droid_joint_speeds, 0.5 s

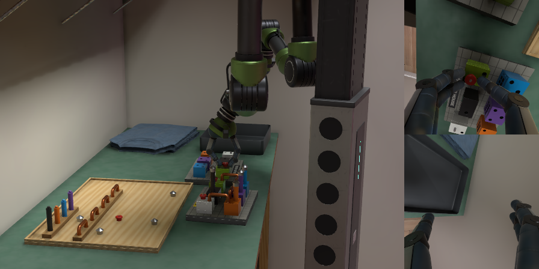R joints 51 -17 131 0 -106 -1, 319 -512 1094, 48 -57 -67, 43 -51 74, 126, tips 0 -75 146, 12 74 147, -12 74 147. L joints -67 -5 90 -36 -87 -85, 266 -75 891, -6 -4 -100, 91 42 -7, 20, tips 0 18 144, 12 -19 147, -12 -19 147. Torso joints 821. Base. Camera -454 1718 1481, 39 -88 -25, -91 -41 0

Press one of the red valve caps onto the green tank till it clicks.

[0.00, 0.00, 0.00, 0.00, 0.00, 0.00, 0.00, 0.000, 0.000, 0.000, 0.000, 0.000, 0.000, 0.000, 0.000, 0.000, 0.00, 0.00, 0.08, -0.07, -0.07, -0.05, 0.81, 0.000, 0.002, 0.000, 0.000, 0.000, 0.000, 0.000, 0.000, 0.000, 0.000, 0.000, 0.000, 0.000]
